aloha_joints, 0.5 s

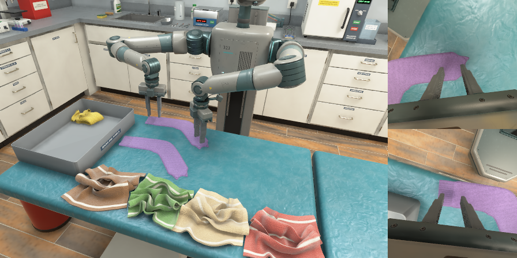R joints 71 76 -79 141 82 -89 55, 378 -363 45, 0 0 -100, -16 99 0, 44. L joints 99 4 -109 105 94 -69 54, 479 -84 32, 0 0 -100, 71 70 0, 44. Torso joints 568. Base. Camera 1402 169 724, -79 -24 -56, -31 95 3
[1.725, 0.063, -1.910, 1.838, 1.638, -1.211, 0.943, 0.34, 1.248, 1.330, -1.379, 2.452, 1.425, -1.555, 0.958, 0.34, 0.568, 0.000, 0.000, 0.000]

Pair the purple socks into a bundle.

[1.720, 0.062, -1.913, 1.837, 1.632, -1.209, 0.944, 0.34, 1.281, 1.328, -1.472, 2.450, 1.384, -1.508, 0.940, 0.34, 0.565, 0.000, 0.000, 0.000]
